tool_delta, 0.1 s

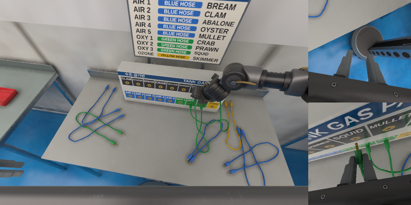R 226 598 463, -10 86 49, 97 20 -16, 15. L -491 554 99, 54 84 9, 59 -30 -75, 30. Base. Head 0 54. Camera 790, 0 81 58, 100 0 0

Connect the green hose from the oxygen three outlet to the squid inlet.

R507500504500500500485 L500500500 B500500500 E499501
